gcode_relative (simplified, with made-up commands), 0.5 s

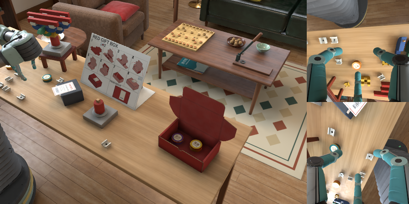R 418 -185 908, 15 -5 -99, -94 29 -16, 86, tips 0 -51 146, 44 26 146, -44 25 146. L 417 195 906, -10 -11 -99, -40 91 -6, 85, tips 0 51 146, 44 -25 147, -44 -25 146. Base. Camera -298 -1403 1806, 64 38 -67, 51 -86 0

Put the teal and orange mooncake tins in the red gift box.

T1 G91 G1 X0.4 Y-0.9 Z-0.4 A0.0 B0.0 C0.0 S86.1
T2 G91 G1 X0.4 Y-0.9 Z0.0 A0.0 B0.0 C0.0 S86.1
M100 (base) 0.0 6.4 0.1
